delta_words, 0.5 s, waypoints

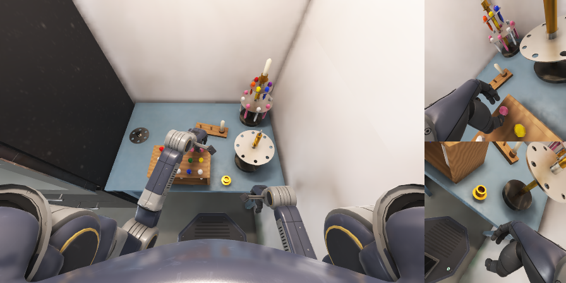R 190 723 113, -1 91 -42, 0 42 91, 41, tips 15 19 124, 24 75 126, 7 74 125, -10 40 66, -22 39 60. L -52 626 353, 1 100 1, -34 1 -94, 30, tips 15 -24 124, 24 -69 125, 6 -69 125, -10 -40 66, -21 -39 60. Base. Head 0 59. Camera 786, 0 86 52, 100 0 0

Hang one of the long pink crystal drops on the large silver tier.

R right 0 open 1t500499500m500500500r500500499l501500499 L right 1 down 25 near 2 close 1t500500500i500500501m500501500r500500500l500500500
